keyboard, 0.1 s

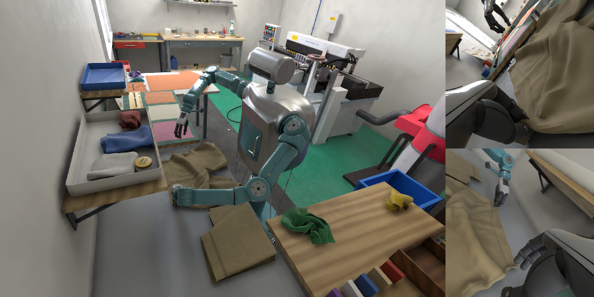R -195 717 1082, -5 99 -13, -38 -14 -91, 40, tips 15 19 124, 21 74 125, 4 74 125. L -164 830 674, -20 98 10, 41 17 -89, 0, tips 15 -40 125, 21 -53 126, 6 -48 126. Base. Camera 860, 4 59 80, 100 -7 0

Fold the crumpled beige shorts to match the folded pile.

L> a1 r10 w3 q1
